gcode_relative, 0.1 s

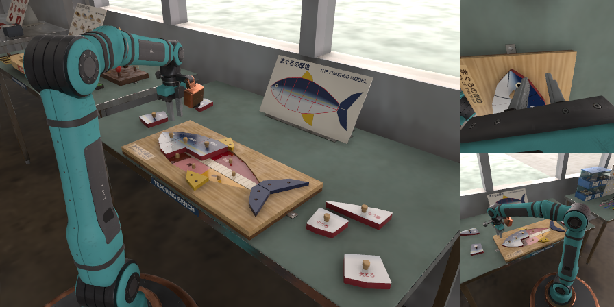R 596 186 89, 0 -1 -100, 100 -7 0, 32. Base. Camera -371 -709 663, 72 49 -49, 55 -83 -3

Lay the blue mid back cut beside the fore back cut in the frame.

G91 G1 X8.8 Y25.4 Z-1.5 A-0.1 B-0.1 C0.8 S31.9
